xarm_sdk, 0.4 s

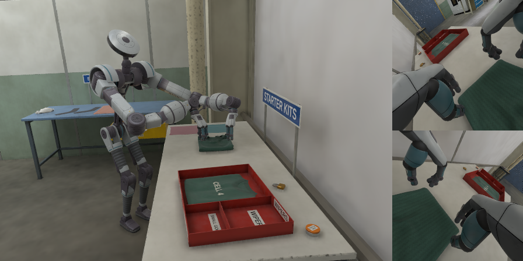R 683 124 903, -8 5 -100, 88 -46 -9, 36, tips 21 30 153, 30 86 154, 6 86 154. L 845 246 900, -4 8 -100, -45 89 9, 36, tips 21 -30 153, 30 -87 155, 6 -86 154. Base. Camera 1812 -1412 1539, -58 76 -29, 80 60 -4
right.set_servo_cartesian([683.3, 123.8, 902.9, -174.8, -0.3, 62.2])
right.set_gripper_position(257)
right.move_thumb(21.1, 29.6, 152.9)
right.move_index(29.8, 86.1, 154.3)
right.move_middle(5.7, 85.8, 154.2)
left.set_servo_cartesian([845.4, 245.7, 900.0, 174.8, 0.0, -153.4])
left.set_gripper_position(258)
left.move_thumb(21.2, -29.7, 153.4)
left.move_index(29.8, -86.5, 155.1)
left.move_middle(5.8, -86.0, 154.4)
base.move(0.0, 0.0, 0.0)

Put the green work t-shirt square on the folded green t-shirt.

right.set_servo_cartesian([706.5, 113.3, 893.9, -174.1, 0.4, 52.1])
right.move_thumb(21.2, 29.5, 152.9)
right.move_index(29.8, 86.1, 154.2)
right.move_middle(5.8, 85.9, 154.2)
left.set_servo_cartesian([850.7, 230.1, 892.1, 174.2, 0.2, -152.2])
left.set_gripper_position(259)
left.move_thumb(21.3, -29.2, 153.4)
left.move_index(29.8, -86.6, 155.1)
left.move_middle(5.9, -85.9, 155.2)
base.move(-0.1, -0.1, 0.0)
